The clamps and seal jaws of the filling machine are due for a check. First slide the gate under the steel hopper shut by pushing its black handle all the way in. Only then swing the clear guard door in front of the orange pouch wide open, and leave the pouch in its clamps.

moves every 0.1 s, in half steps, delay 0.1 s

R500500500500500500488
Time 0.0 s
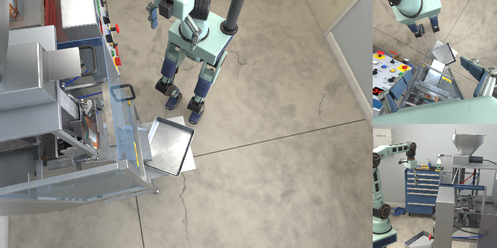C570 R498654381500600501585500448138e523597464

R497492492496504503500
R493482478490508506471
R487470464484512510500
R484460453480516512470
R483454446478520516500
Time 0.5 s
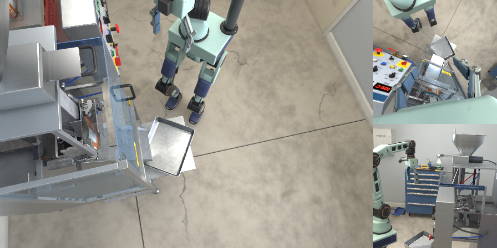C570 R496649375494600493581500442105e523597463

R482454443477520518466
R481454445477520519500
R481452445478520520472
R481452445478520520500
R481454445480518521466
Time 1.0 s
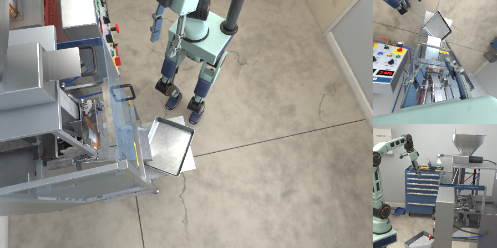C570 R491636360474594476569500427056e524597460

R480454447480520521500
R478452446481520524473e490498470
R479454444483520525500e490498463
R481454445483518525478
R481452445483520525500
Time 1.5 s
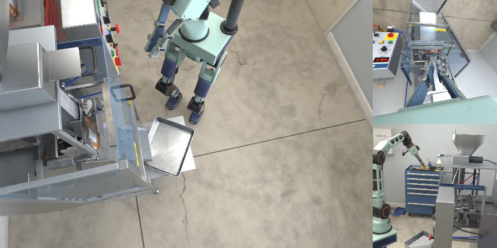C570 R485624345450581469554501416004e523596451

R480452447485520524500
R478454446487518525500
R478454446486518527500
R479454449488520528500
R479454449490520529500
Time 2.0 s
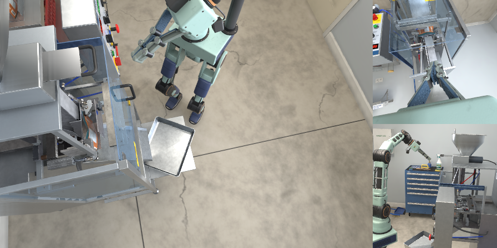C570 R480611331428563471537500407000e522597435

R482462452492516525500
R486472466495512518500
R491482482496508512500
hold
hold
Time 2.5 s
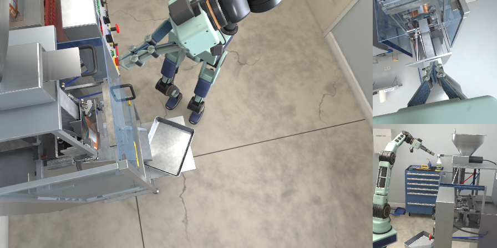C570 R476603321415548477526500403000e524602418

hold
hold
R478502507
R456502516
R443502518
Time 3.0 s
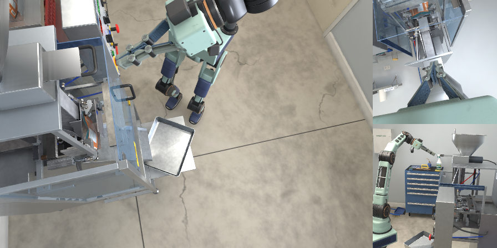C570 R471603323415548477526500403000e523601421

R445502510
R451502499
R454500494
R458500490
R454500490
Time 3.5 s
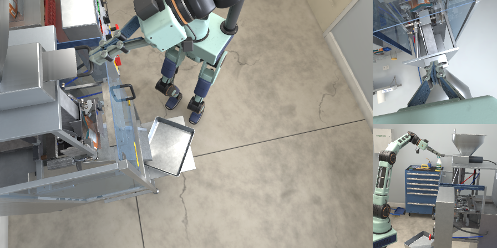C570 R460603324415548477526500403000e520601422

R452500489
R455500491
R464502491
R470502493
R476502494
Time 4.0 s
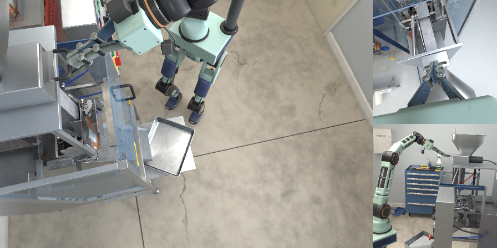C570 R449603321415548477526500403000e518602419

R478502495
hold
R484502496
hold
hold
R510510507
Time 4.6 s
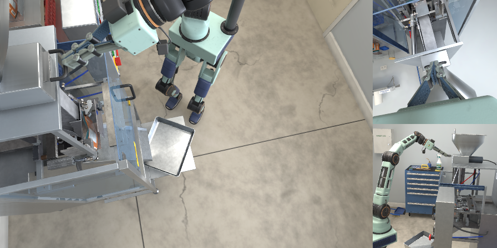C570 R448603321416548477526500403000e517602417

R535522520
R556544535501504498500
R565562545502506496507
R553582545503508495500
R538590544502508492517
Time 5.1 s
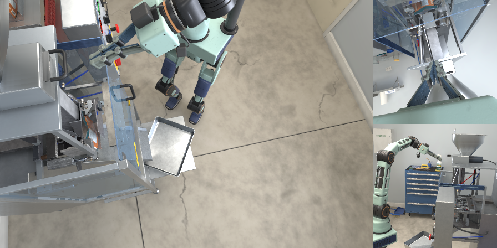C570 R459614328415549480523500403003e520599427

R530596542503510490500
R525598540503510490518
R518602539502510492500
R514602539502510492516
R511598539502510492500
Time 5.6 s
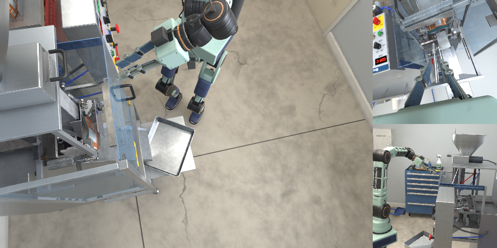C570 R466641340417554487515500401029e522597436

R510600537502508492516
R509602536502508492500
R506604537502510492507
R502602535500510491500
R500604536500508491500
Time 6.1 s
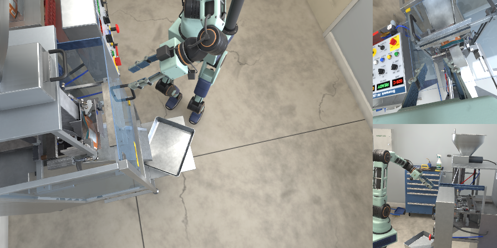C570 R468668350419559494507500400051e522597437

R495602536502508492500
R492602532502508492500
R487604529502508492500
R481602528499508493500
R474594525498506495500
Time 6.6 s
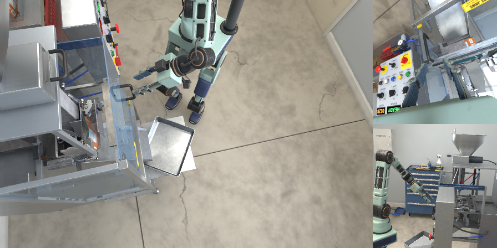C570 R466696359423563501499500400051e521598430

R471582521500504496500
R469566516
R470550510
R473536504
R476526503
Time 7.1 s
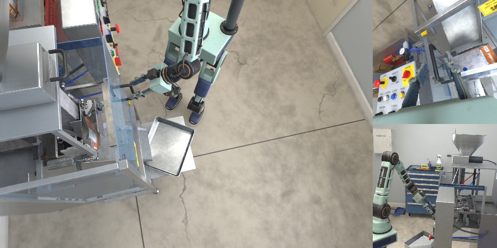C570 R458715363424565503496500400051e518602419

R486514502
hold
hold
hold
R496500498500500500476
R495500497500500500460
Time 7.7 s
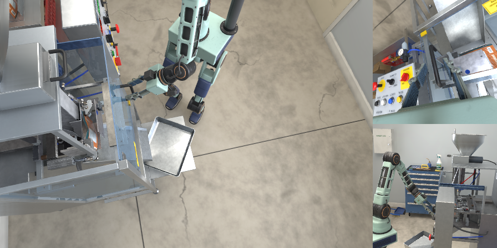C570 R455717363424565503497500400051e517603416

R496500498500500500460
R500500500500500500465
hold
hold
hold
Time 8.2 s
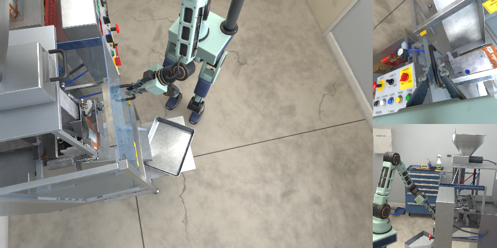C570 R455717363424565503497500400011e517603416

R502500501
R517500502500500500497
R537500503500500500497
R561500504500500500504
R580500503
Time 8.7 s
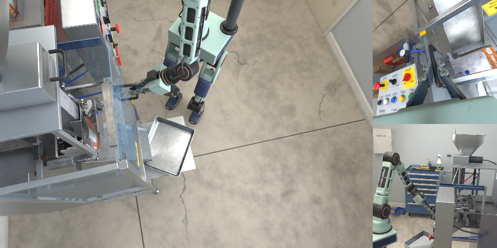C570 R459717364424565503496500400011e518603416

R594500497
R602500489499502497500
R606500482
R603500474500502500500
R602500467498502499500
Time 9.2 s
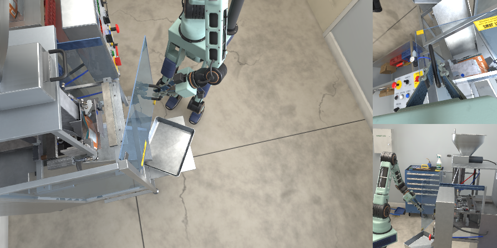C570 R488717361424565505494501400011e526605412

R600500459498502499500
R596500453498502499500
R591500446
R588500437
R585500431
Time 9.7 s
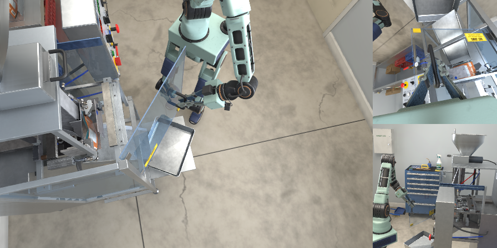C570 R512717350425565508491501400011e533610403

R579500426498496499500
R572500420498494499500
R564500416498492499500
R558500413498490499500
R547500416497488501500
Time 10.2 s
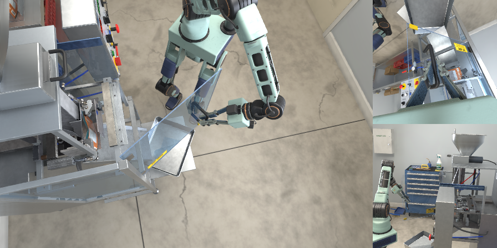C570 R533717330425565506493501400011e543623389

R536500426498488499500
R521500441498490499500
R511500461498492499500
R502500479
hold
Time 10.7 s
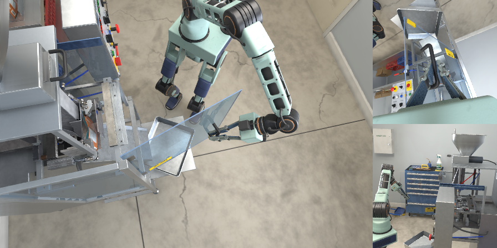C570 R541717315425566499501500400010e550633382

hold
R493500496
R493500496499500502517
hold
hold
hold
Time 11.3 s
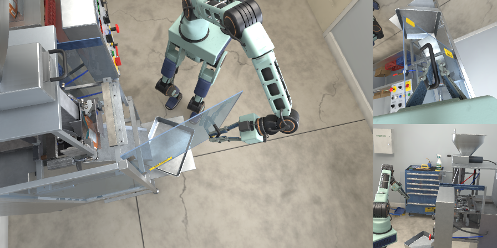C570 R541717315424565499502500400018e550634382

R504500500
R528500503
R554500510
R577502526502494501500
R585502544501486503496
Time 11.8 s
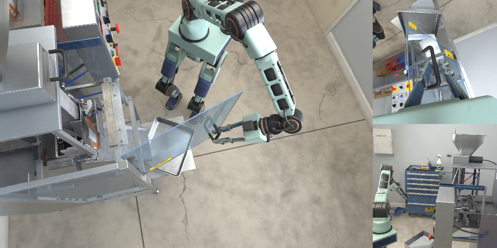C570 R546717315424565499501500400027e553636382

R568502560498476504500e522470536
R544502568497468505490
R515502566499464506500
R498504562499464506491
R480504553500464504500
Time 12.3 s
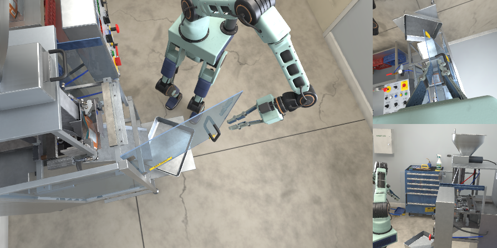C570 R561718331424562480526499403016e558627393

R464502544499464506490
R451502533497466505500
R446502522497466505500
R437502504497466505500
R435502487497466505500
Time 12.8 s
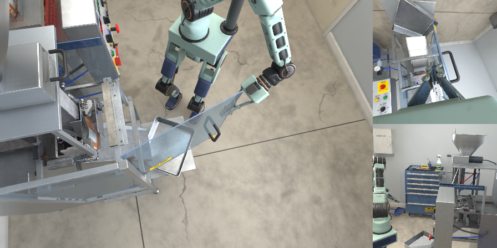C570 R550719341434556450560499420000e549611409

R442504464498468504500
R459502443498472504500
R491500435499484502500
R520500434
R541500424
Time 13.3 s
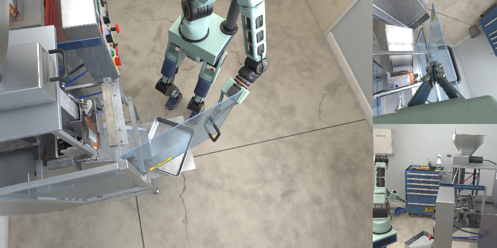C570 R539719331446554436576500435000e543608410

R547500414
R546500407
R541500402
R534500403
R526498405
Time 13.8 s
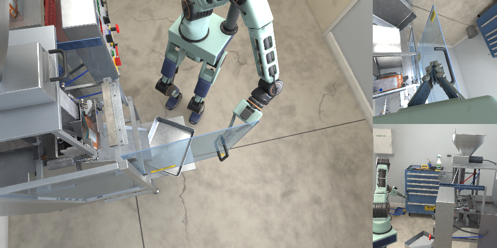C570 R551720307445554436576501435000e548618397

R519498415
R513498430
R509498444
R506500454
R501500462
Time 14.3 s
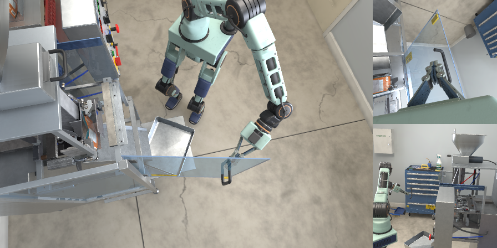C570 R555719286445554436576501435000e551629387

R501500471
R501498485
R501500494
hold
hold
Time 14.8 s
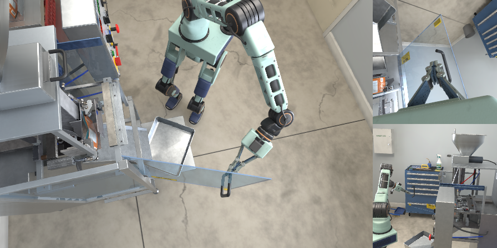C570 R555719280445554436576500435000e551632384

hold
R511498517500500500510
R521498533500500500531
R525496540e504488513
R522496536500500500540
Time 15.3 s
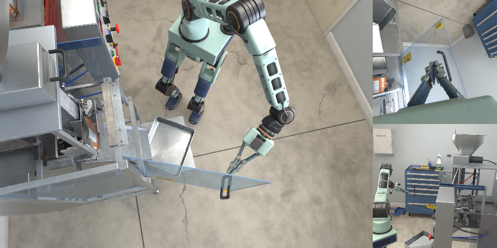C570 R558719283446554436576500436005e552631385

R521496533500500500538
R524498532500500500540
R520496531500502500534
R518498530500502500540
R520498531500500500529
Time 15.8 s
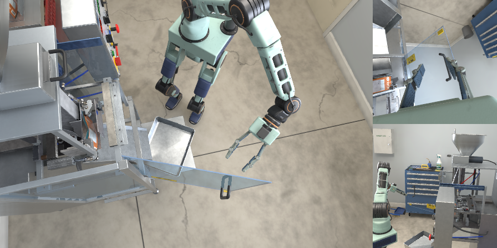C570 R564718292446554435576500435074e554628389

R519498532500500500538
R519496532
R520496531502500501525
R519498528
R513498523
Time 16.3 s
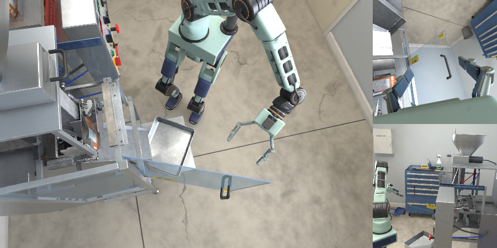C570 R569717301446554435577500436136e556626393

R507498513
hold
hold
hold
R500500500
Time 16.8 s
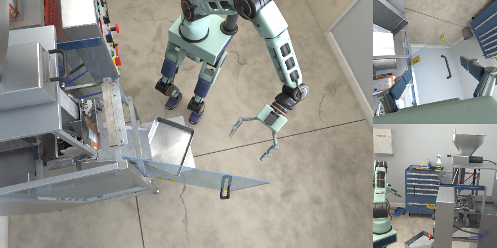C570 R571717304446554436577500436138e557625394

hold
hold
hold
hold
hold
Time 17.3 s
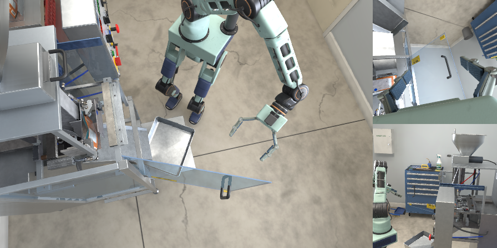C570 R571717304446554436576500436138e557625394

done
